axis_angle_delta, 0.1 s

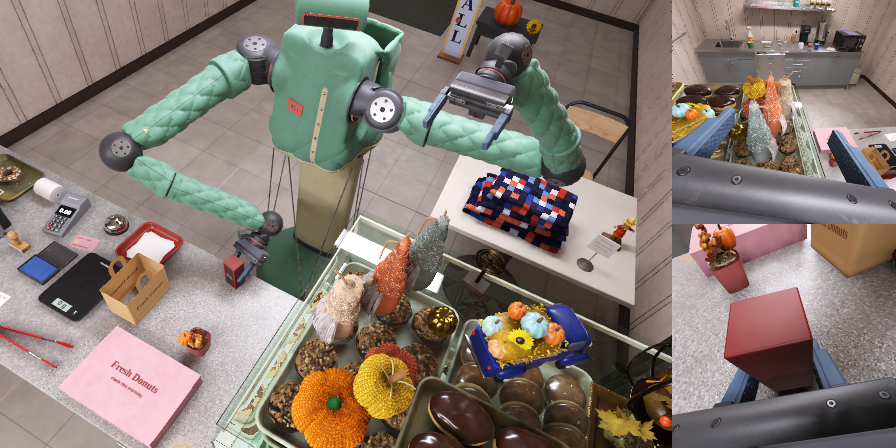R 594 1 53, 80 -17 -57, -21 -98 0, 51. L 523 499 840, 93 -13 -35, -19 -97 -16, 110. Camera 1230 536 1313, -62 -20 -76, -45 89 12

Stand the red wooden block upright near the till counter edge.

right position: 0.0 0.0 -0.2; gripper: 4.2
left position: 0.0 0.0 0.0; rotation: 0.61 -0.80 0.02 0.1
